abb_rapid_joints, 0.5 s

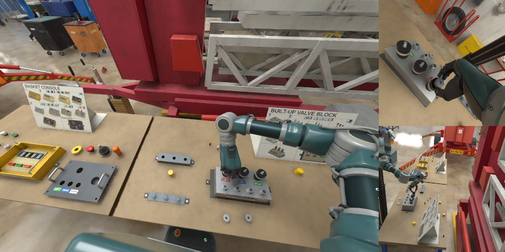R joints 83 35 -104 102 106 -99 -135, 387 -115 148, 1 2 -100, -92 -38 -1, 29, tips 15 25 124, 24 68 125, 7 69 125, -10 40 65, -22 39 57. Torso joints 829. Base. Camera 131 12 698, 64 13 -76, 19 -98 0
MoveAbsJ [82.6,34.6,-103.6,102.0,106.2,-99.2,-134.8], vmax, fine, tool0;
g_MoveTo 28.6;
Set_thumb [15.0,24.8,124.4];
Set_index [24.2,68.2,125.1];
Set_middle [6.5,68.6,125.3];
Set_ring [-9.5,40.1,64.9];
Set_little [-21.6,39.5,57.2];
Set_torso [829.3];
Set_base [0.0,0.0,0.0];

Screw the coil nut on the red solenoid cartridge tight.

MoveAbsJ [84.9,35.3,-106.8,101.0,110.2,-94.9,-130.0], vmax, fine, tool0;
g_MoveTo 7.1;
Set_thumb [15.1,34.0,122.6];
Set_index [23.6,62.4,124.6];
Set_middle [6.5,62.3,124.6];
Set_ring [-9.6,40.2,65.0];
Set_little [-20.9,39.0,59.3];
Set_torso [830.4];
Set_base [0.0,-0.1,0.0];
